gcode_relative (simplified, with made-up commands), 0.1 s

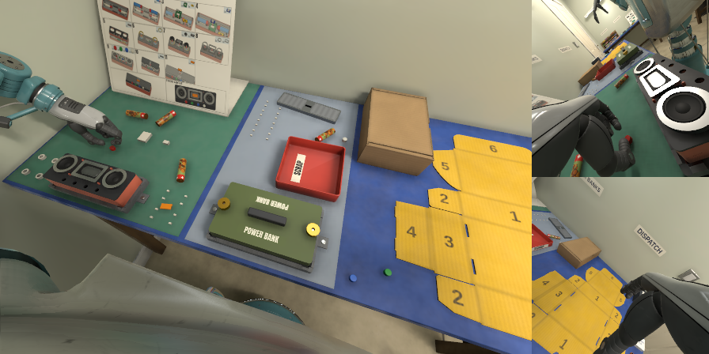R 314 -453 313, 0 0 -100, 100 0 0, 96, tips 15 -12 123, 21 106 124, 4 106 125. L 405 540 20, -1 -9 -100, -27 96 -9, 9, tips 17 -30 107, 18 -64 108, 6 -44 74. Base. Head 18 57. Camera 157 22 470, 52 17 -84, 31 -95 0

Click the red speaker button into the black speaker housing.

T2 G91 G1 X0.0 Y0.0 Z-4.9 A0.0 B0.0 C0.0 S9.0
